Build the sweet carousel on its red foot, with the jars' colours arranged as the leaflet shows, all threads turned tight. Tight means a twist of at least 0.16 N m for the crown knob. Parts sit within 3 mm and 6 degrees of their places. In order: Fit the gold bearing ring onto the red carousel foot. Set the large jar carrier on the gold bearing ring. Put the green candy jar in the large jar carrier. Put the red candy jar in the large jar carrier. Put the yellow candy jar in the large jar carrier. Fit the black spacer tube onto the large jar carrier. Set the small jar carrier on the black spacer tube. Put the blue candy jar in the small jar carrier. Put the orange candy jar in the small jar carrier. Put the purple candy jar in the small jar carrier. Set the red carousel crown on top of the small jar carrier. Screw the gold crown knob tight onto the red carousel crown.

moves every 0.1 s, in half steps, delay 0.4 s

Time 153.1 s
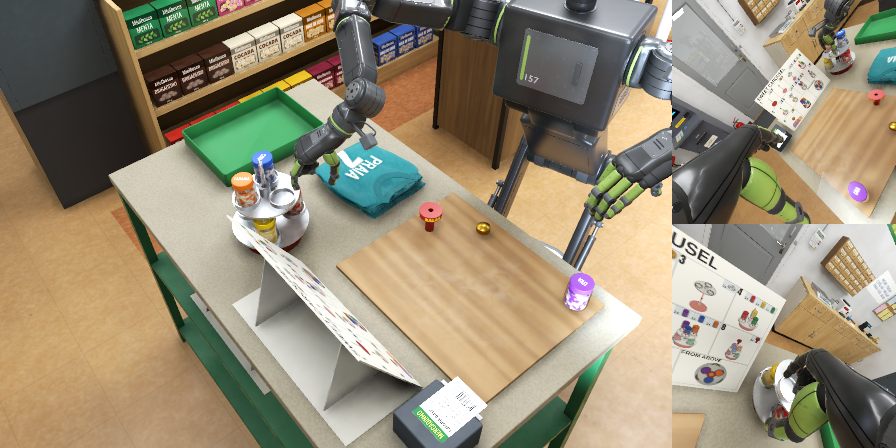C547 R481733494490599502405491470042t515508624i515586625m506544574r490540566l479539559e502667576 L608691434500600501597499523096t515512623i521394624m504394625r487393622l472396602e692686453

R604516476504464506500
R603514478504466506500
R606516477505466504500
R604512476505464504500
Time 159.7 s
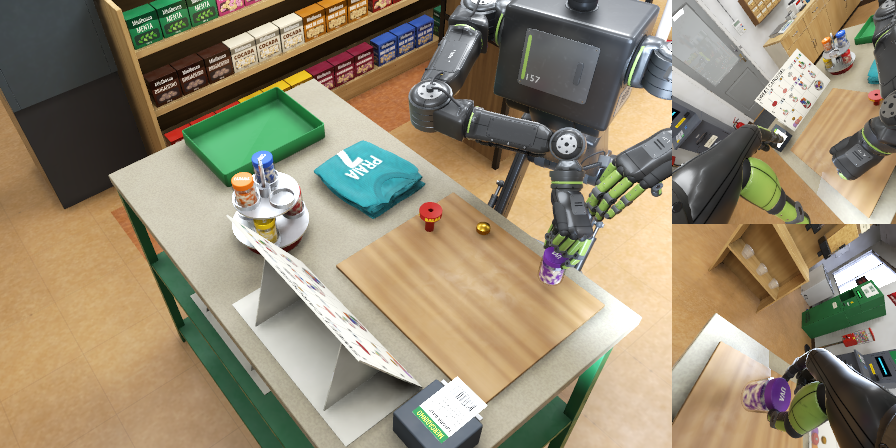C547 R593748456468594489530499405026t516519624i515576625m507544566r490540559l479540553e533702527 L608691434500600501597499523096t515512623i521394624m504394625r487393622l472396602e691686453

R405462536500520500500e448482551
R405462536500520500500r499501499l500501499e451484554
R404462538502522501500
R405462536502522501500
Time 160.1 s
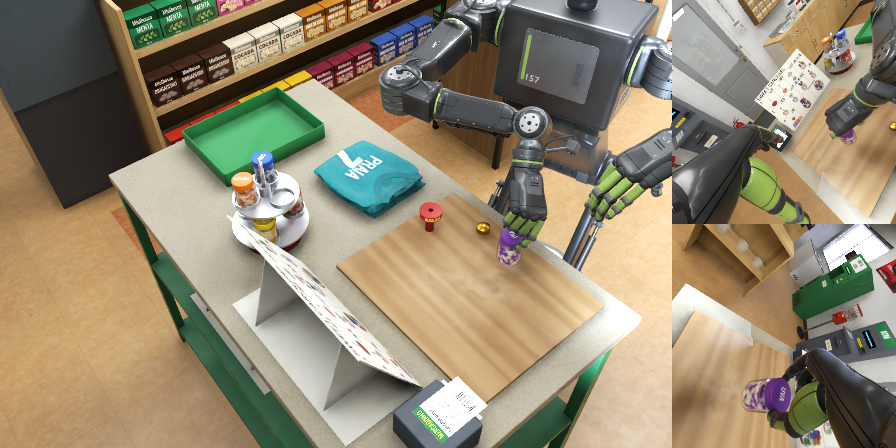C547 R572741464467594495515500401027t516519624i515576625m507544563r490541557l478541552e519698537 L608691434500600501597499523096t515512623i521394624m504394625r487393622l472396602e692686453

R402468537500520500500
R402472537500520500500
R401478539500520500500
R399482538500520500500
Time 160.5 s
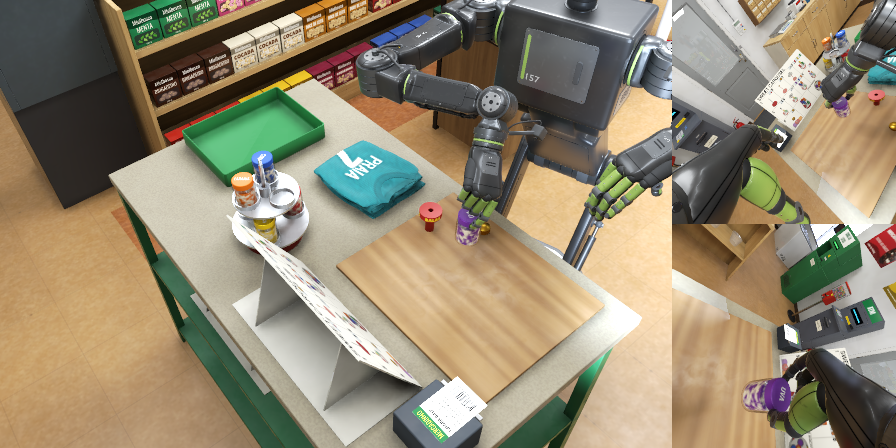C547 R550733472466594500499500400027t516519624i515576625m507545563r490542556l478542551e509694550 L608691434500600501597500523096t515512623i521394624m504394625r487393622l472396602e692685453

R397488537502522501500
R397492537501522503500
R397496537499520502500
R397498539500520500500
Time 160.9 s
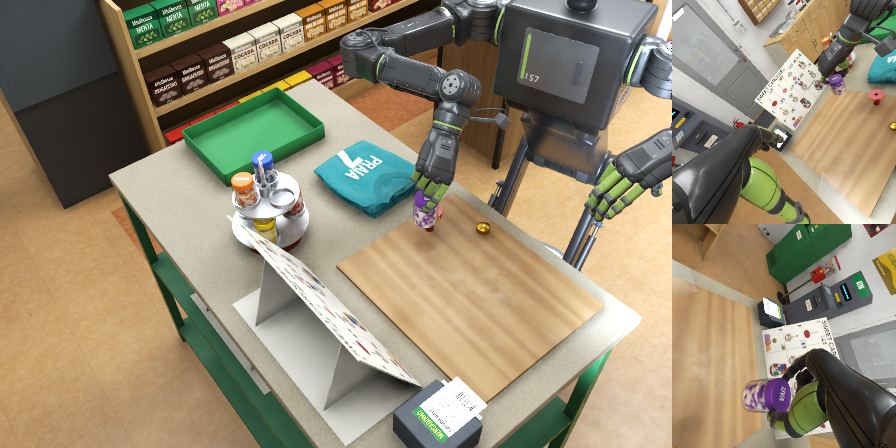C547 R531728479467594505485500401027t516519624i515576625m507545563r490542556l478542551e503692561 L608691434500600501597499523096t515512623i521394624m504394625r487393622l472396602e692686453

R399498540500520500500
R399498540500522500500
R399498538499522502500
R397498537499520502500
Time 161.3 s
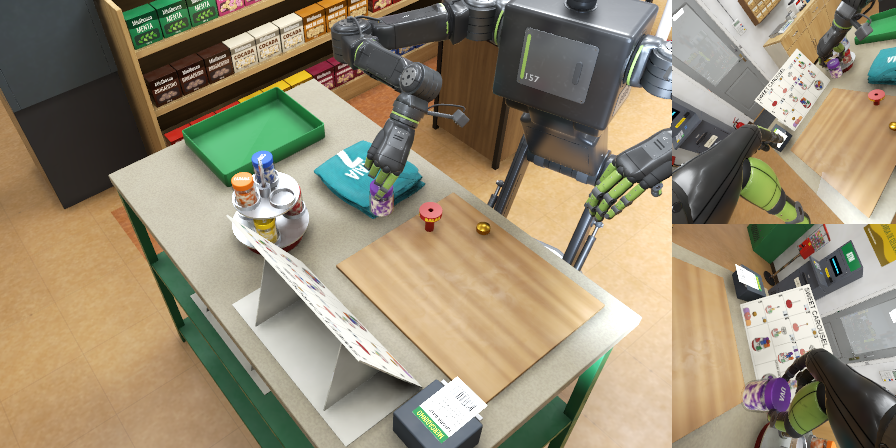C547 R505727488468594511468500405027t516519624i515576625m507545563r490542556l478542551e498692577 L608691434500600501597499523096t515512623i521394624m504394625r487393622l472396602e692686453

R397496537500520500500
R399496538500520500500
R405498536499520502500
R414502533499518502500
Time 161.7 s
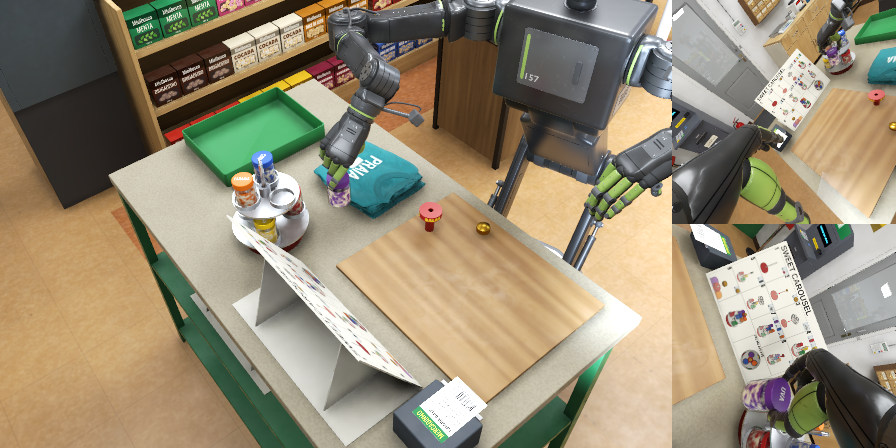C547 R483727496470594516453500412027t516519624i515576625m507545563r490542556l478542551e496692586 L608691434500600501597499523096t515512623i521394624m504394625r487393622l472396602e692686453

R444512523499512502500
R474520511
R494514504
hold
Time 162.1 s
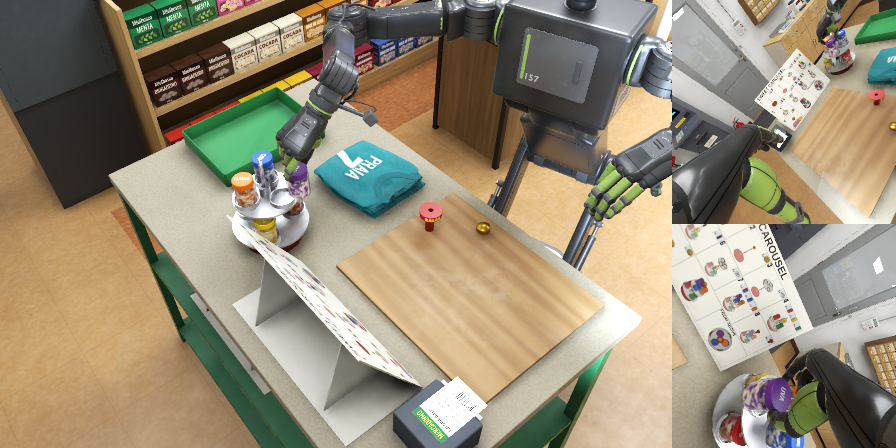C547 R461727504473594521440500420027t516519624i515576625m507545563r490542556l478542551e496692589 L608691434500600501597499523096t515512623i521394624m504394625r487393622l472396602e692686453

R504498501
hold
R502498501
hold
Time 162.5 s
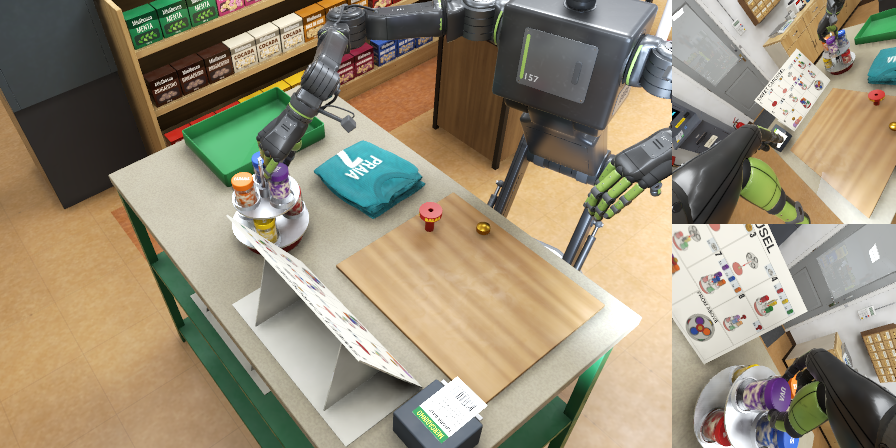C547 R455730506473594521437500422027t516519624i515576625m507545563r490542556l478542551e496693590 L608691434500600501597499523096t515512623i521394624m504394625r487393622l472396602e692686453

hold
R504496500
hold
hold
hold
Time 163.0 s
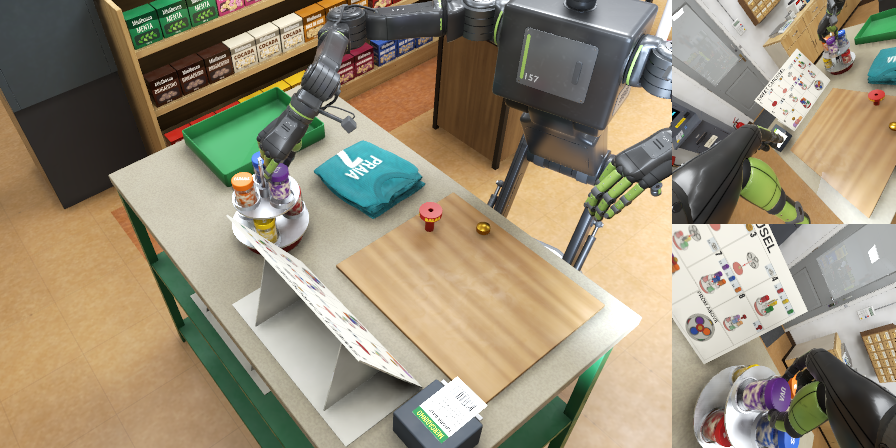C547 R455731506473594521437500422027t516519624i515576625m507545563r490542556l478542551e496693590 L608691434500600501597499523096t515512623i521394624m504394625r487393622l472396602e692686453

R502498501
R502502501
R502504501
R502506501
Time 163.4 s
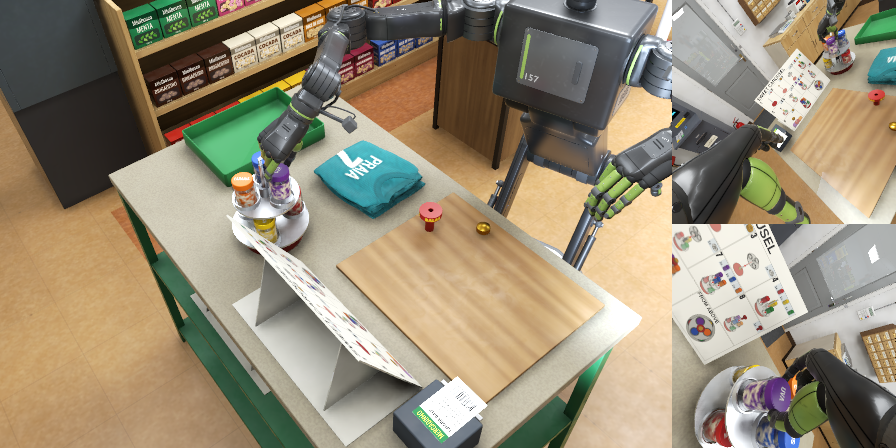C547 R455731505473594521437500422027t516519624i515576625m507545563r490542556l478542551e496693590 L608691434500600501597499523096t515512623i521394624m504394625r487393622l472396602e692686453

R502506501498500499500
R502506501
R501506503
R501506503
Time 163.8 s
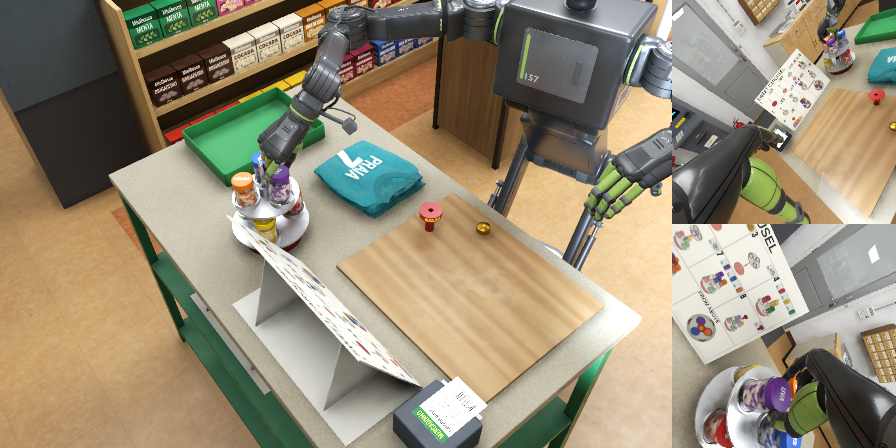C547 R456732505473594521437500422027t516519624i515576625m507545563r490542556l478542551e496694590 L608691434500600501597499523096t515512623i521394624m504394625r487393622l472396602e692686453

R502506501
R502504501
R502504501t501509499i501491499r500501500
R501502503t500502500i500498500r500501500
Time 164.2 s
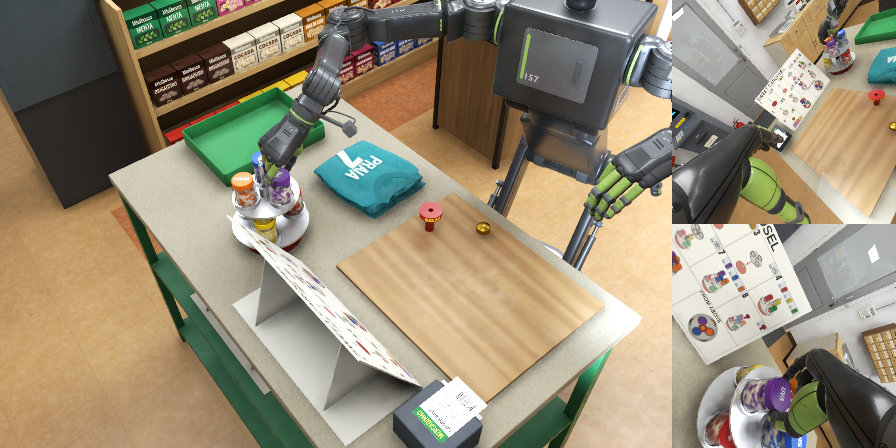C547 R456734505473594521438500422027t516519624i515576625m507545563r490542556l478542551e496694590 L608691434500600501597499523096t515512623i521394624m504394625r487393622l472396602e692686453

R503502503t500498500i500502500r500499500
Rt500496500i500504500r500499500
R501500503t500492500i500507500m500500502r500499501l500499501
Rt500492500i500507500m500499505r500498503
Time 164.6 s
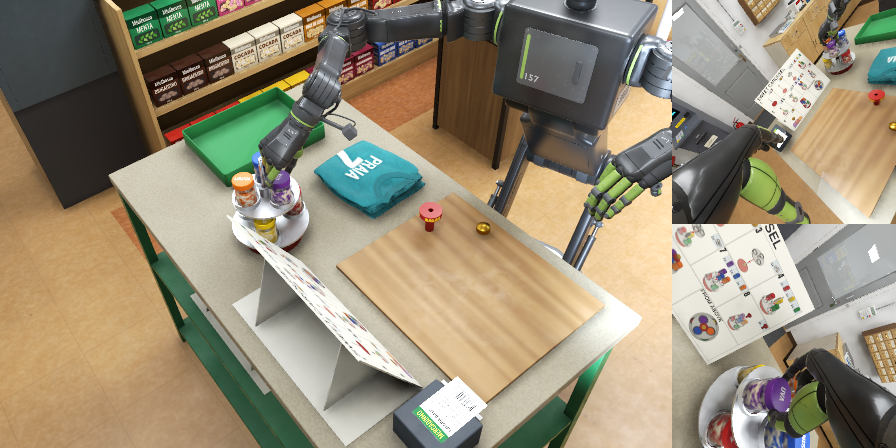C547 R456735505473594521437499422028t516518625i515576625m507545563r490542556l478542551e496695590 L608691434500600501597499523096t515512623i521394624m504394625r487393622l472396602e692686453

Rt500495500i500504500m500500506r500499506l501498505
R502496501i500501500m500500506l501499504
R507488498m500500506r500500503l501499506
R512478496t500497500i500503500m500499505r500500502
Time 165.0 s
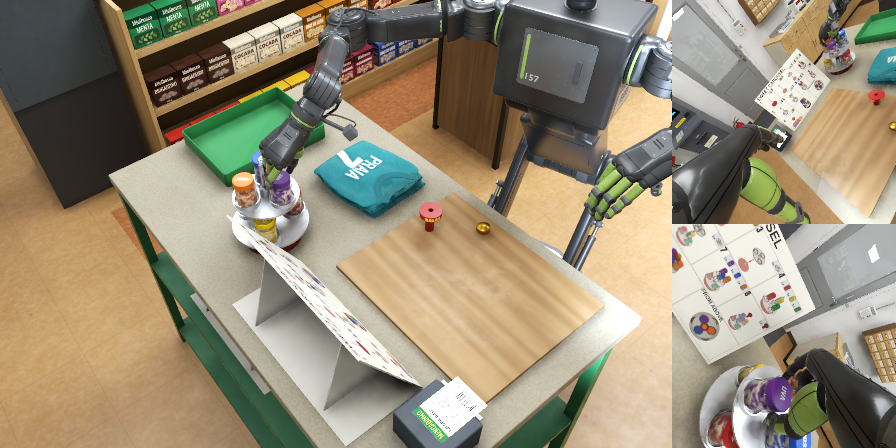C547 R456736505473594521437499422038t515511625i515583626m507544565r490541557l478541551e496695590 L608691434500600501597499523096t515512623i521394624m504394625r487393622l472396602e692686453

R529466492501498498500t499496500i500504500r500500502l501499503
R549458491500496496500r500500502l500500502
R571474495495490490500r500500502l500500501
R586504506495482485500t500499500r500500502l500500501
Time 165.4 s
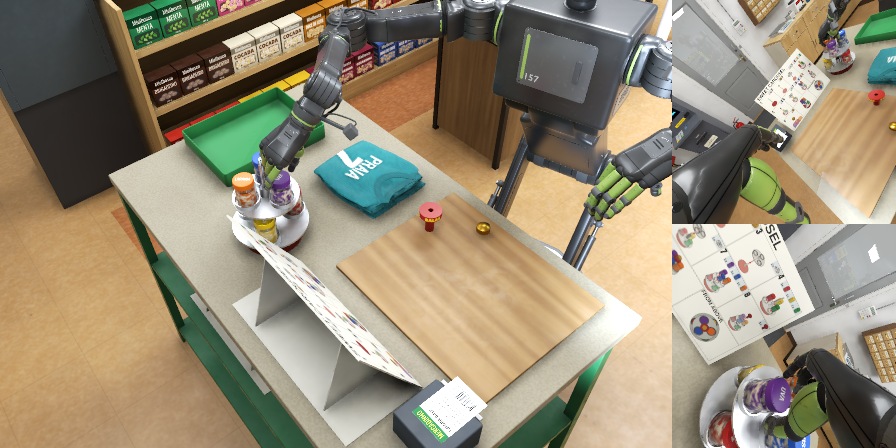C547 R457734505473594521437499422041t516509625i515585626m507544573r490540562l479540557e496694590 L608691434500600501597499523096t515512623i521394624m504394625r487393622l472396602e692686453

R592524512494478483500
R591530514493478480500
R591534514493478480500
R592534512495478481500
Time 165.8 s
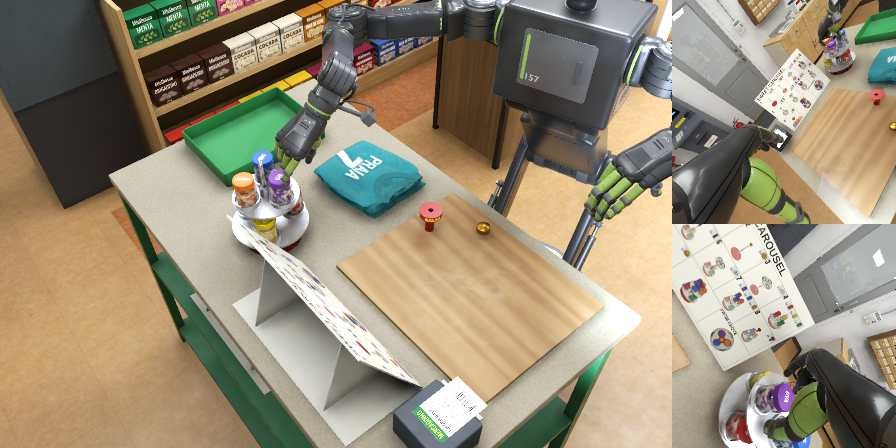C547 R469729503477596517442501418045t515506625i515588626m507543574r490540565l478539559e496693590 L608691434500600501597499523096t515512623i521394624m504394625r487393622l472396602e692686453

R593534510495480481500
R592532512495480481500
R592532512493478478500
R589532513493478478500
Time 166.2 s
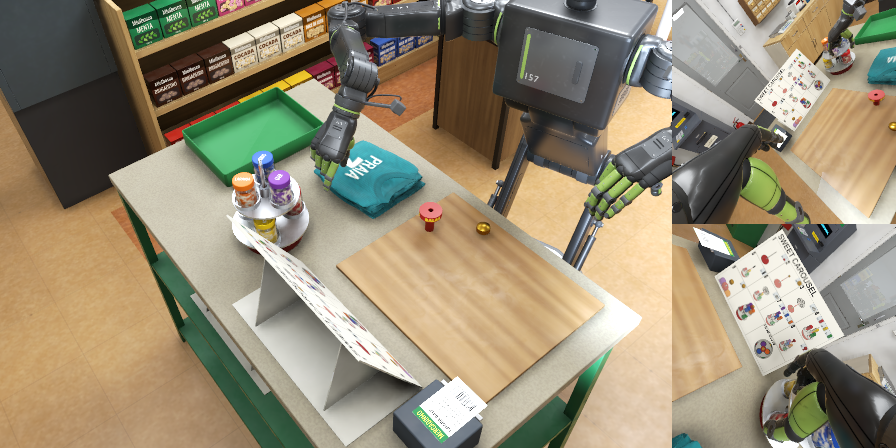C547 R489736505488599510457504410046t515505625i515588626m507543574r490540566l479539560e496696598 L608691434500600501597499523096t515512623i521394624m504394625r487393622l472396602e692686453

R592534512495478481500
R592534512494478483500
R590534511493478480500
R588534511493478480500
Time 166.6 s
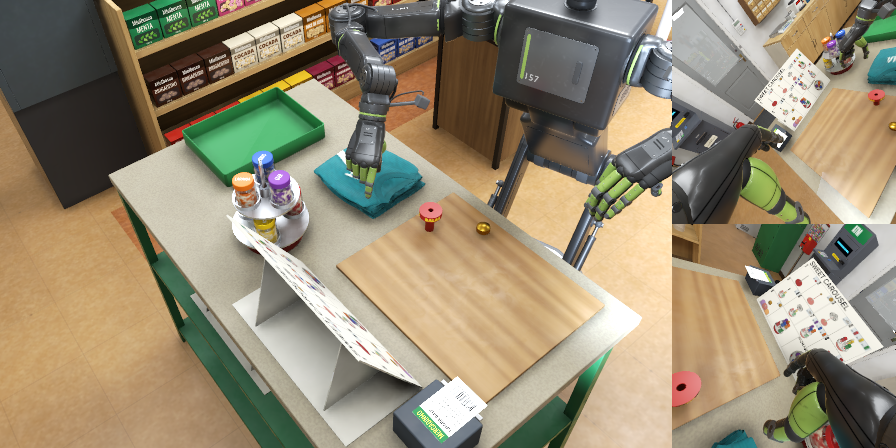C547 R513744508504600504475505403046t515505625i515588626m507543574r490540566l479539560e497700604 L608691434500600501597499523096t515512623i521394624m504394625r487393622l472396602e692686453

R584532511494480483500
R575528510495482485500
R551526507496488488500
R525524503498494493500
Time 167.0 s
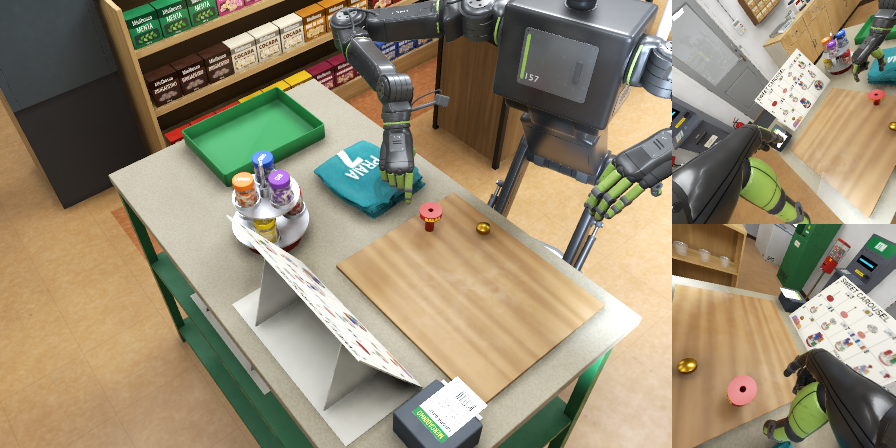C547 R533752510518598501492502400046t515505625i515588626m507543574r490540566l479539560e498705605 L608691434500600501597499523096t515512623i521394624m504394625r487393622l472396602e692686453

R507514503
R503504503
hold
hold
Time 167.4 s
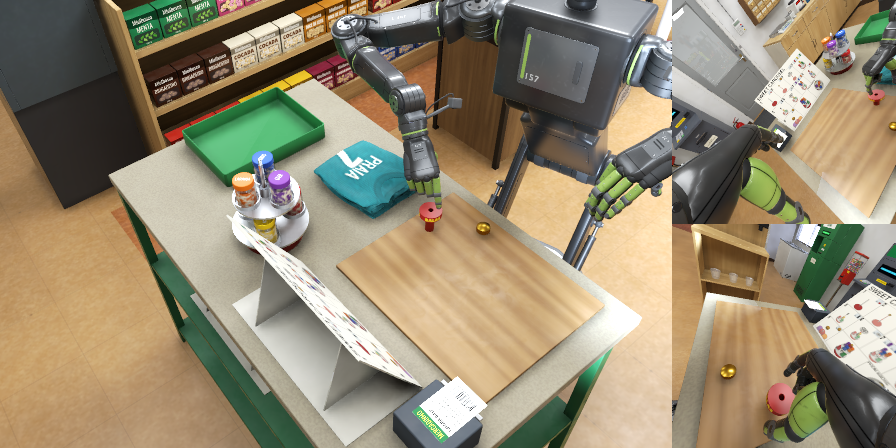C547 R545758511526597501502500400046t515505625i515588626m507543574r490540566l479539560e499709605 L608691434500600501597499523096t515512623i521394624m504394625r487393622l472396602e692686453

hold
hold
R499498502
R497498501
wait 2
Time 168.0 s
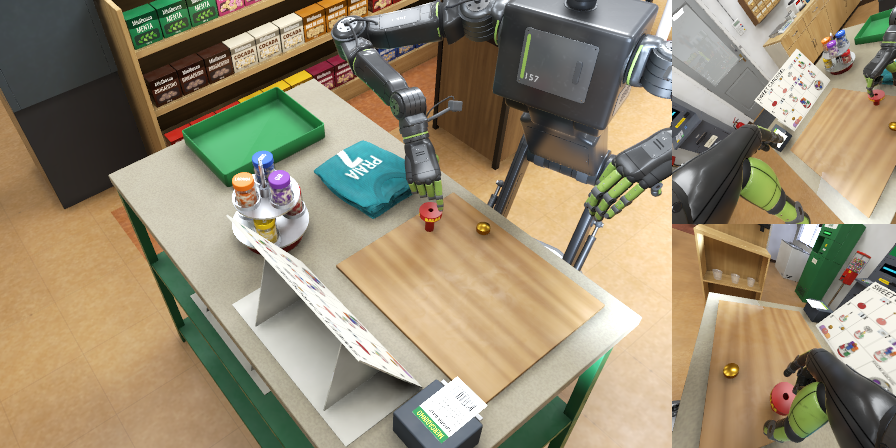C547 R545759511526597501502500400046t515505625i515588626m507543574r490540566l479539560e499709605 L608691434500600501597499523096t515512623i521394624m504394625r487393622l472396602e692686453

R494500498
R488504491
R484512485
R481520482
R487526489
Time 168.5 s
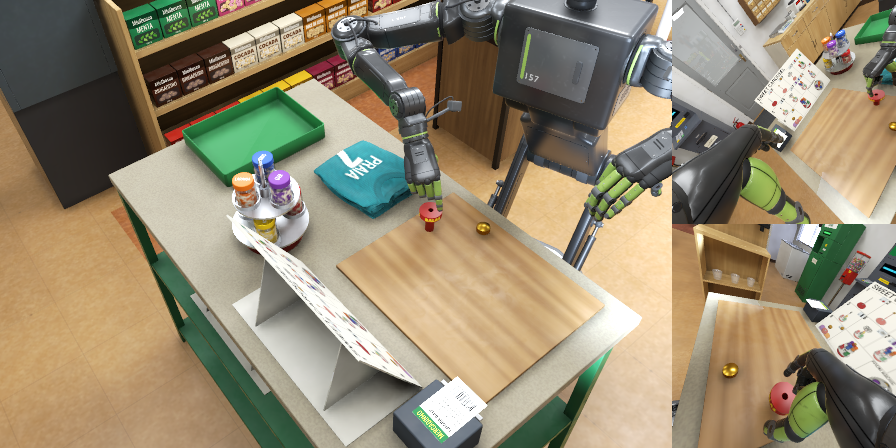C547 R545759511526597501502500400046t515505625i515588626m507543574r490540566l479539560e499709605 L608691434500600501597499523096t515512623i521394624m504394625r487393622l472396602e692686453

R496528499t500504500i500496500
R499524502
R499518502i500496500
R501508503t500503500i500495500
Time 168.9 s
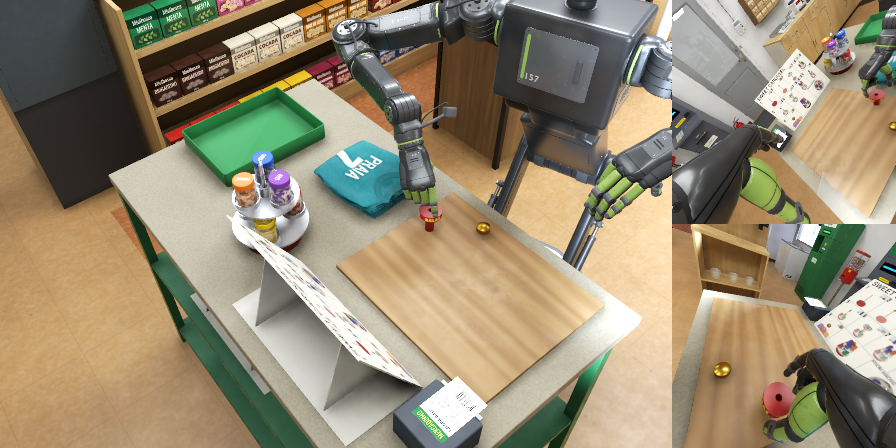C547 R541763508526596501502500400046t515505625i515588626m507543574r490540566l479539560e499711602 L608691434500600501597499523096t515512623i521394624m504394625r487393622l472396602e692686453

R501502503t500503500
Rt500503500i500495500
Rt500503500i500495500
Rt500503500i500495500
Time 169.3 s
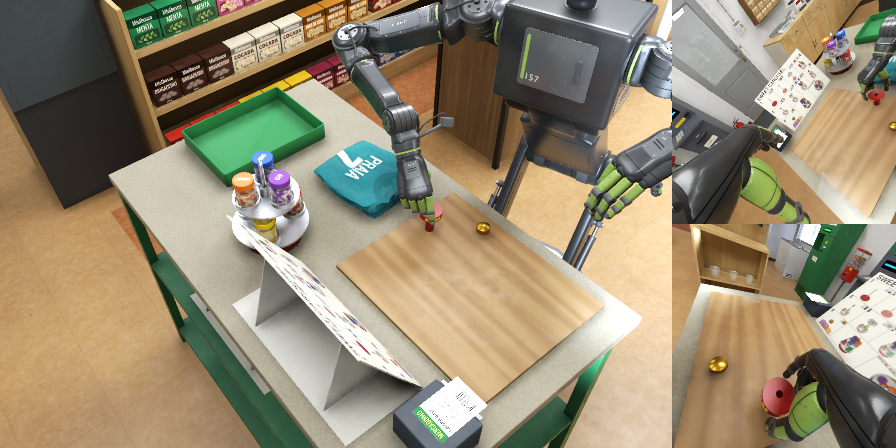C547 R541768507526597501502500400040t515509625i515584626m507543574r490540566l479539560e500713602 L608691434500600501597499523096t515512623i521394624m504394625r487393622l472396602e692686453

Rt500504500i500495500
Rt500502500i500497500
Rt501508499i501492499m500500498r500501498l500500498
R501496503t501513499i501487498m500500497r500500497
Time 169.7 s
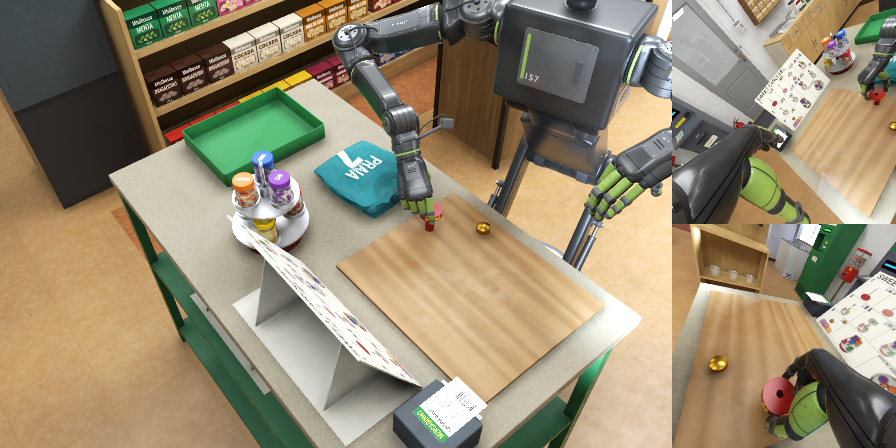C547 R541768507526597501502500400034t515512625i515578626m507543574r490540566l479539560e500713602 L608691434500600501597499523096t515512623i521394624m504394625r487393622l472396602e692686453

R501486503t501514498i501486497m500500497l501500497
R499472502t501516498i502484497m500500497r500500497
R488450504500506500500m500500497r500500497l501501497
R470432505500512500500m500500497
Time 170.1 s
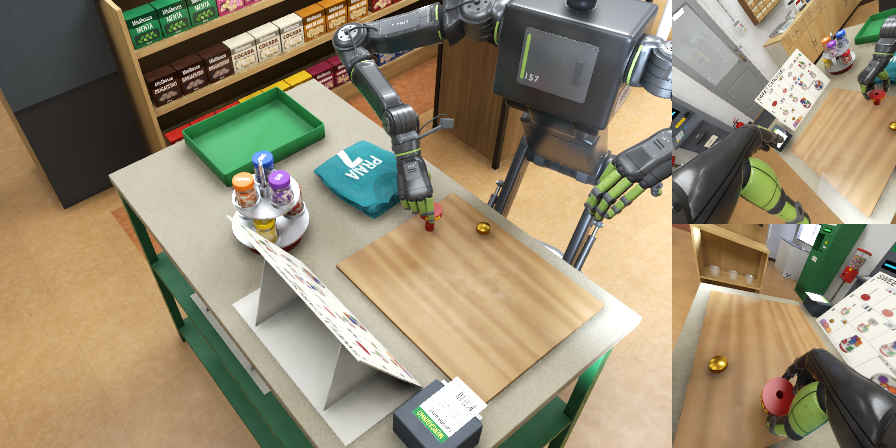C547 R541768508526597501502500400032t515513624i515577626m507543573r490540565l478539559e500713602 L608691434500600501597499523096t515512623i521394624m504394625r487393622l472396602e692686453

R447434509500522500500m500500497r500500497l500500498
R427442512500530500500m500500497l500500498
R417448515500534500500
R415450514498536499500m500500497r500501498l500501498
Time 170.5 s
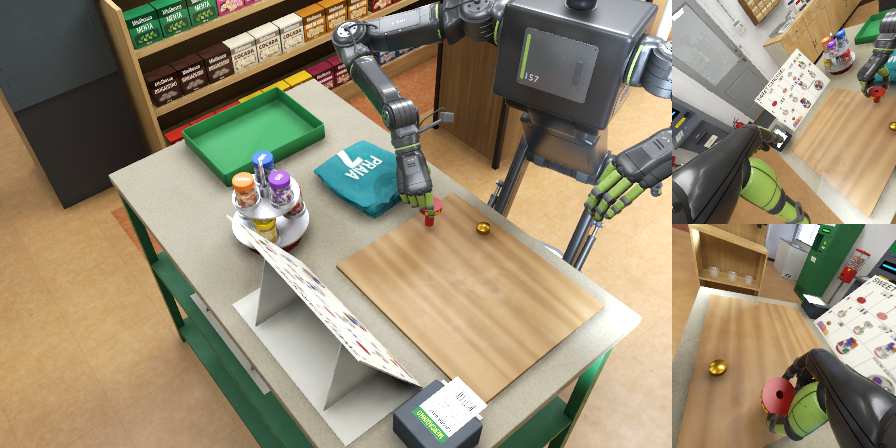C547 R539760508526597500499500400032t515513624i516576625m507544569r490540561l479540555e499708604 L608691434500600501597499523096t515512623i521394624m504394625r487393622l472396602e692686453

R416452512500536500500
R416450512500536500500
R418452513500534500500m500501498r500501499l500501499
R415450514500534500500
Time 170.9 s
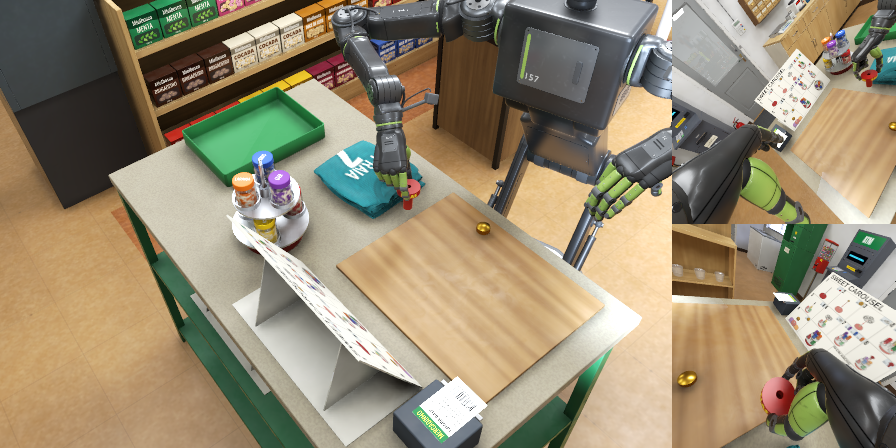C547 R522748510525597494476500403032t515513624i516576625m507544566r490540559l479540553e499702613 L608691434500600501597499523096t515512623i521394624m504394625r487393622l472396602e692686453

R418450513500534500500
R418452513500536500500t502516498m500501500r499501499e498484499
R418452513500536500500e497482497
R418450513499536502500
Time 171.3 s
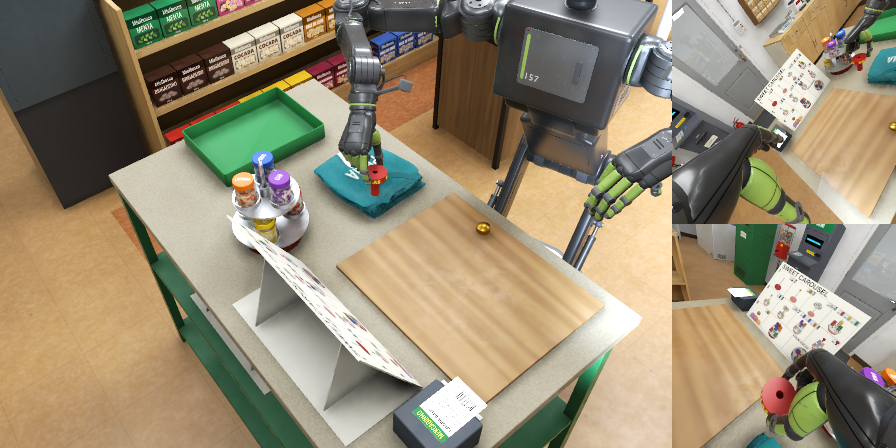C547 R503738512523596487451500413032t515513624i516576625m507544563r490541557l478541552e500698616 L608691434500600501597499523096t515512623i521394624m504394625r487393622l472396602e692686453

R418450513499534502500
R418452513500534500500
R418450513500536500500
R418450511502536501500
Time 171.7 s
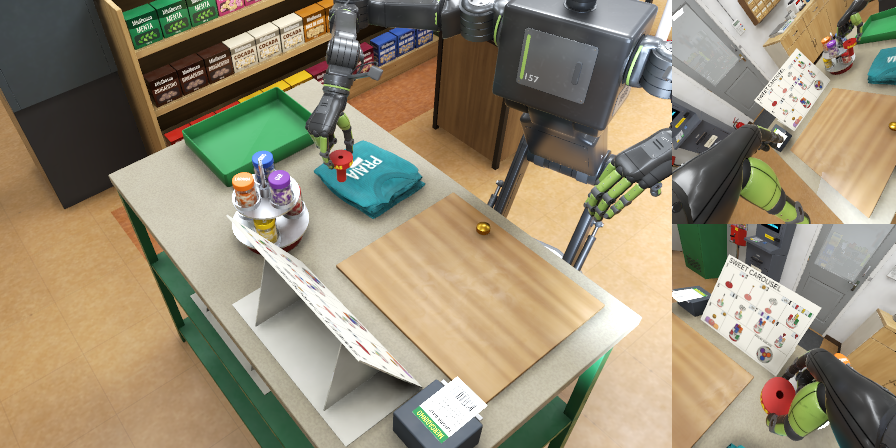C547 R484727514519596481429500430032t515513624i516576625m507545563r490542556l478542551e500695616 L608691434500600501597499523096t515512623i521394624m504394625r487393622l472396602e692686453

R418450511502536501500
R420452512499534502500
R427458512499532502500
R435466511500530500500
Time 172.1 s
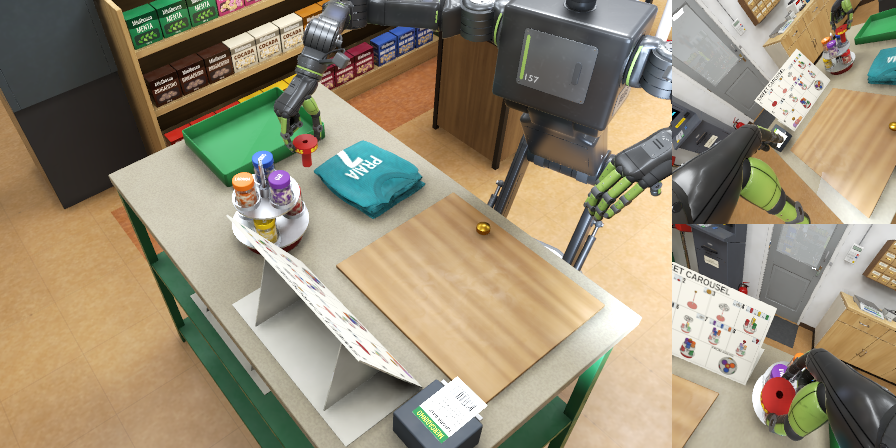C547 R465717517514596477413501451032t515513624i516576625m507545563r490542556l478542551e498693610 L608691434500600501597499523096t515512623i521394624m504394625r487393622l472396602e692686453

R459488506500520500500
R482508502501508503500
R495510502
R501504503
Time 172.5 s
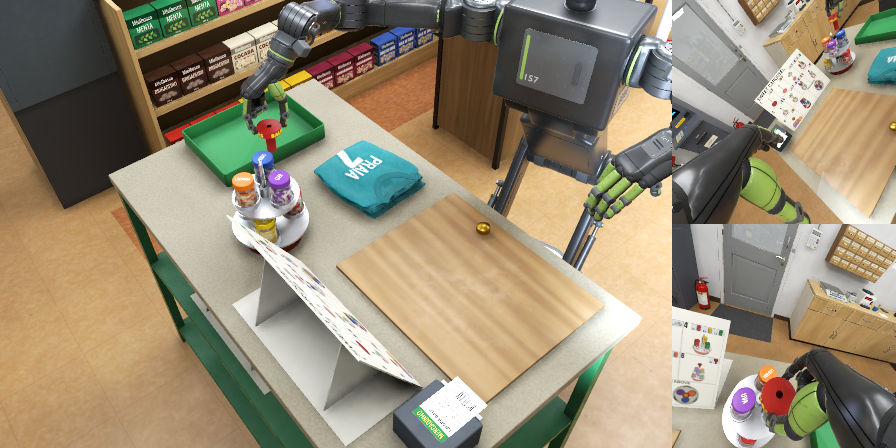C547 R448708519507596475403501474032t515513624i516576625m507545563r490542556l478542551e497689602 L608691434500600501597499523096t515512623i521394624m504394625r487393622l472396602e692686453

hold
hold
hold
hold
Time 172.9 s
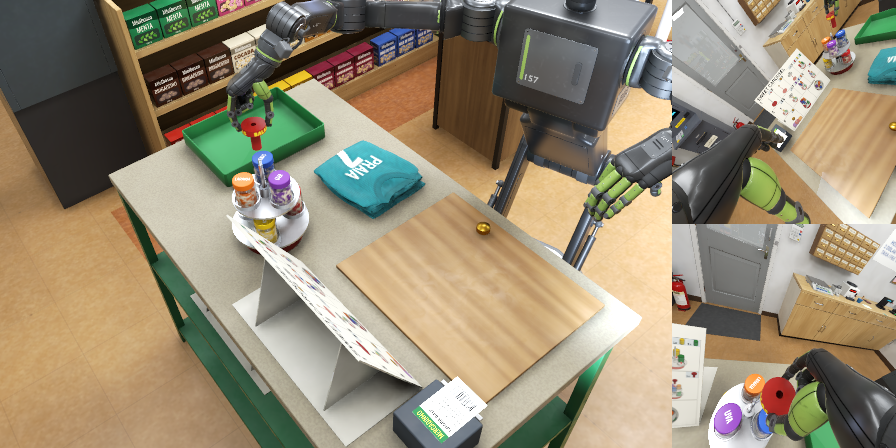C547 R443709519505597475402500481032t515513624i516576625m507545563r490542556l478542551e497690601 L608691434500600501597499523096t515512623i521394624m504394625r487393622l472396602e692686453

R504496501
hold
R504496501
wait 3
R503498497498500499500
R503498493
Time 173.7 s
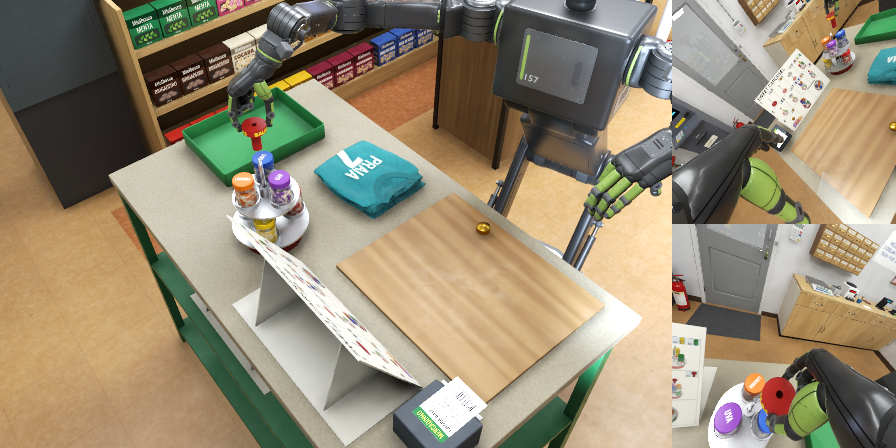C547 R443709519505597475402500480032t515513624i516576625m507545563r490542556l478542551e497690601 L608691434500600501597499523096t515512623i521394624m504394625r487393622l472396602e692686453

R504498491
R504498491
R504498491498500499500
R504498491
R504498491498500499500
R504498491
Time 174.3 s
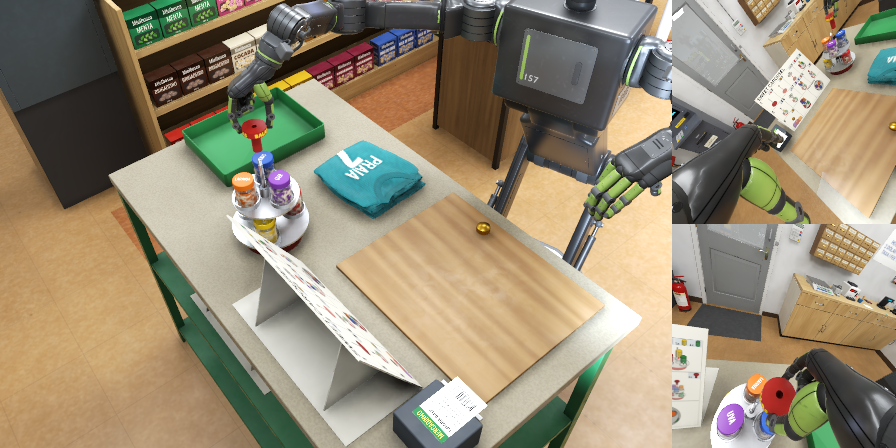C547 R444709517506596474402500480032t515513624i516576625m507545563r490542556l478542551e496690600 L608691434500600501597499523096t515512623i521394624m504394625r487393622l472396602e692686453

R504498491
R504498491499500497500
R504500491
R503502493
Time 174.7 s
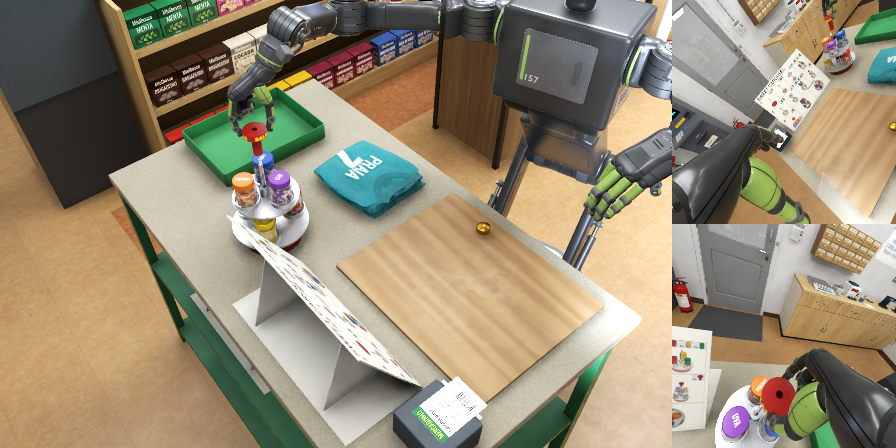C547 R444709515506596473402501481032t515513624i516576625m507545563r490542556l478542551e496690598 L608691434500600501597499523096t515512623i521394624m504394625r487393622l472396602e692686453

R501504496
R503506499
R502508501
R501510503
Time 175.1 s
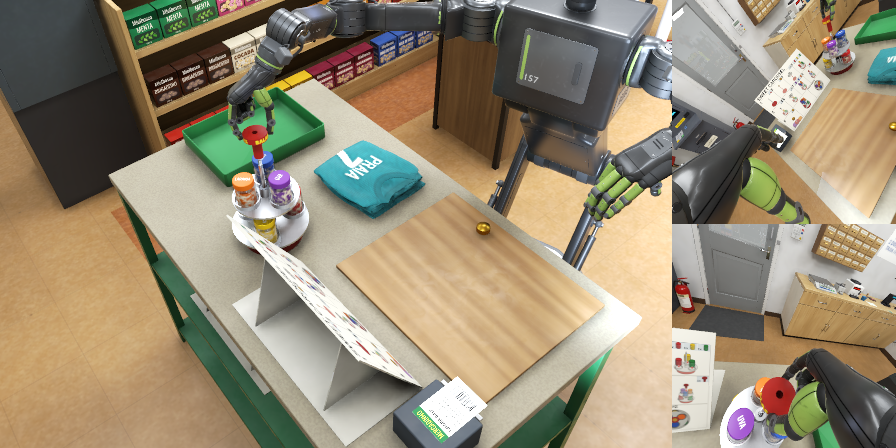C547 R444709513508596473402502480032t515513624i516576625m507545563r490542556l478542551e496690596 L608691434500600501597499523096t515512623i521394624m504394625r487393622l472396602e692686453

R501508503
R502506501
hold
hold
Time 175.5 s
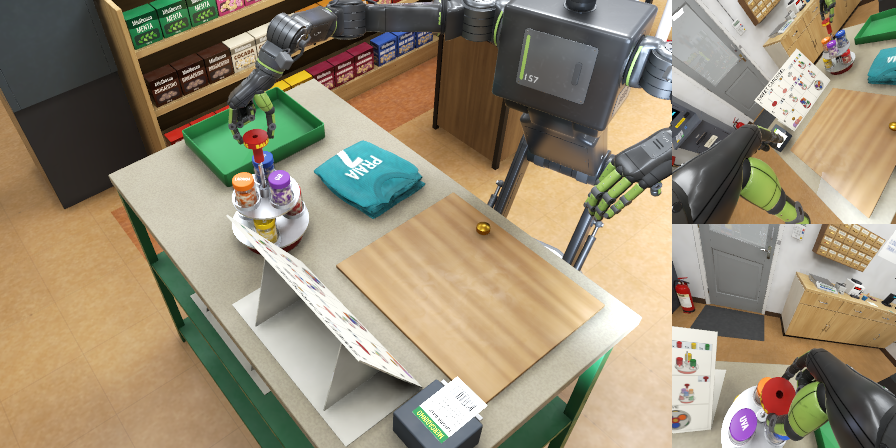C547 R444712512507596473402502480032t515513624i516576625m507545563r490542556l478542551e496691596 L608691434500600501597499523096t515512623i521394624m504394625r487393622l472396602e692686453

hold
R504506501
R503516503
R501524503
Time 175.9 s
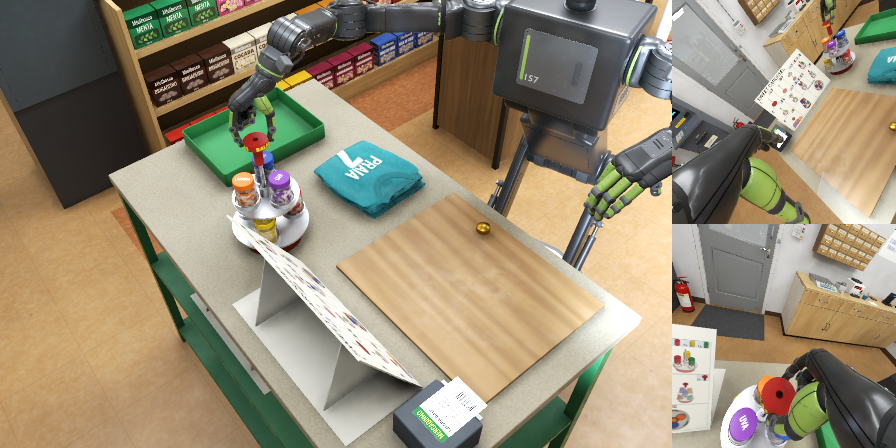C547 R444713512507596473402502481032t515513624i516576625m507545563r490542556l478542551e496691596 L608691434500600501597499523096t515512623i521394624m504394625r487393622l472396602e692686453

R502530501
R502544501
R502554501
R502546501
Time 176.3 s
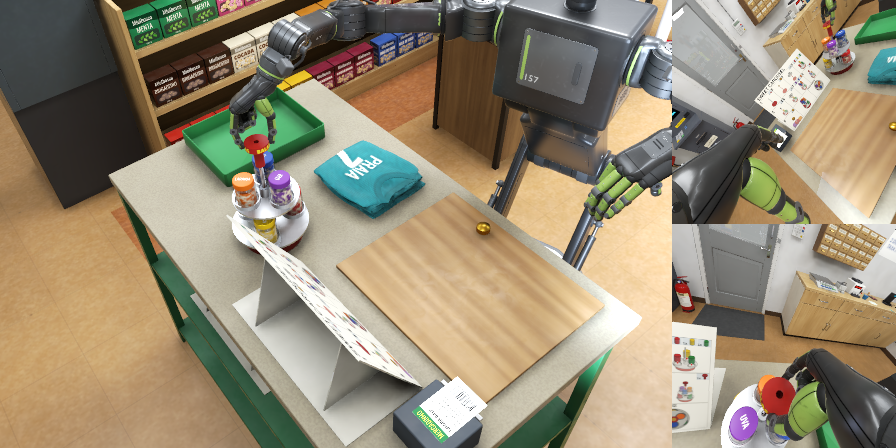C547 R444716512507596473402502481032t515513624i516576625m507545563r490542556l478542551e496693597 L608691434500600501597499523096t515512623i521394624m504394625r487393622l472396602e692686453

R501532503
R501520503
R504516501t501512499i500488499
R504508501t500504500i500496500
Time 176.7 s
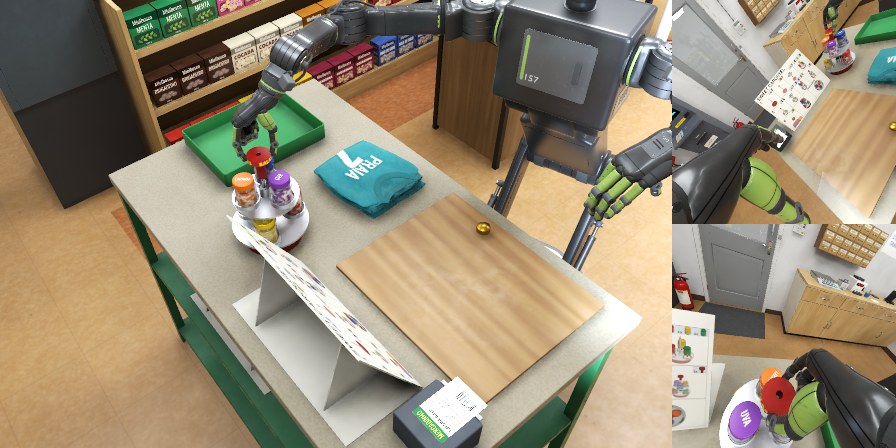C547 R444727512508596473402502480032t515513624i516576625m507545563r490542556l478542551e496696599 L608691434500600501597499523096t515512623i521394624m504394625r487393622l472396602e692686453

R502504501t500499500i500501500
Rt500497500i501503500
R501500503t500495500i501505500
R500490504t500492500i500509500m500499505r500500503l501498502
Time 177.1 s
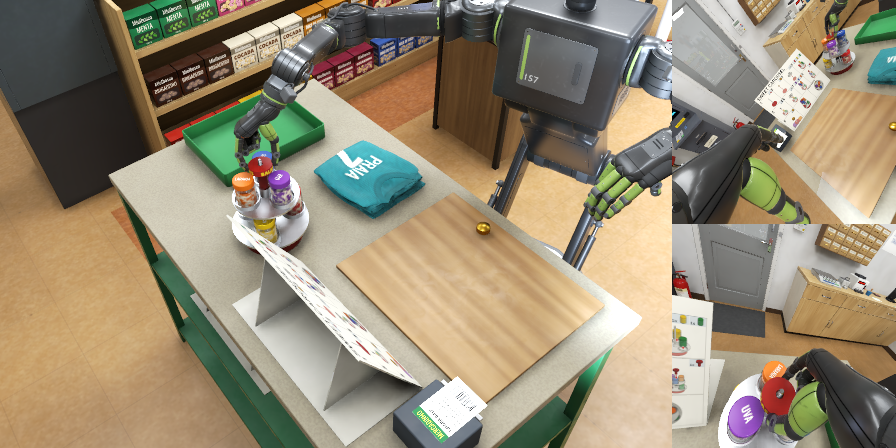C547 R445731512507596472402502480033t515513624i515576626m507545563r490542556l478542551e497698600 L608691434500600501597499523096t515512623i521394624m504394625r487393622l472396602e692686453

R500476506t500496500m500498507r500499504l500499503
R500460511i499504500m500498507r500500505l501498506
R501450515t500501500m500500506r500500504
R501456515m500500505r500500504l500500503
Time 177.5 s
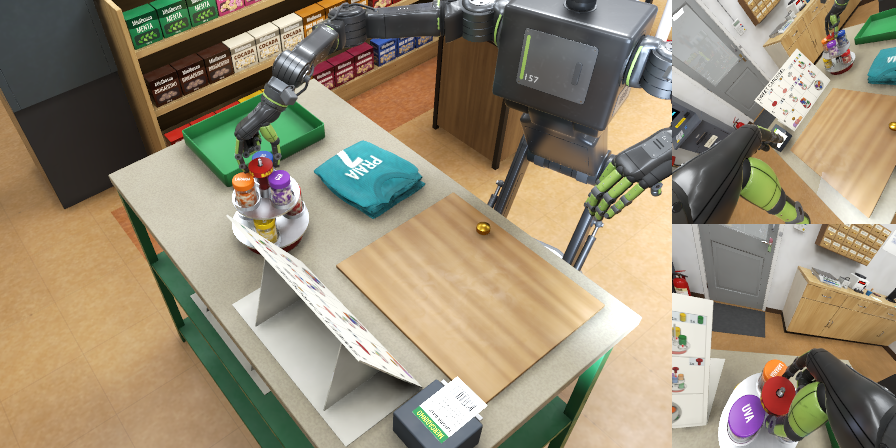C547 R444732512508596473402502481039t515509625i516580626m507545563r490542556l478542551e497698600 L608691434500600501597499523096t515512623i521394624m504394625r487393622l472396602e692686453

R500472511r500500502l500500502
R500486504r500500502l500500502
hold
hold
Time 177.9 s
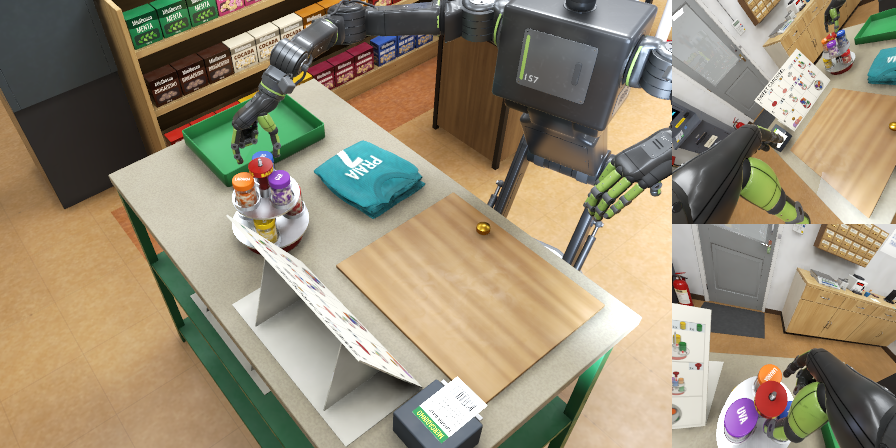C547 R444723514507596472402502481044t515506624i515586626m507543572r490542562l479539557e497695601 L608691434500600501597499523096t515512623i521394624m504394625r487393622l472396602e692686453

Rr500499501
hold
Rt500498500i501503500m499500504
R501498503t500493501i503510501m499502521
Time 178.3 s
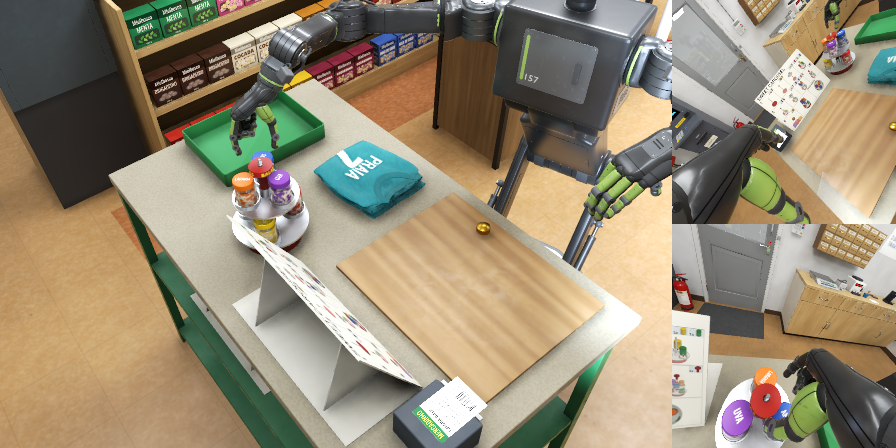C547 R444721515507596473402502481043t515507625i515586626m507543574r490542565l478539559e497694601 L608691434500600501597499523096t515512623i521394624m504394625r487393622l472396602e692686453

Rt500486500i506515500m498522542
Rt500484498i506513499m500555545
Ri506509498m501554529r500499501
Rt500494498m502541508
Rm501518499
Rt500499500
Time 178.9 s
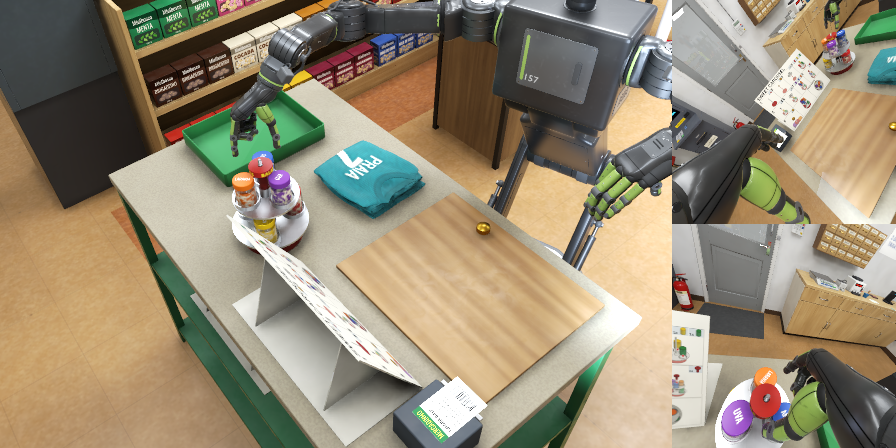C547 R444721515507596473402502480065t515496625i519599626m505553607r490541565l478539559e497694601 L608691434500600501597499523096t515512623i521394624m504394625r487393622l472396602e692686453

Rm500503500
hold
hold
R504486495499496502500t500505501i500495501m500493500
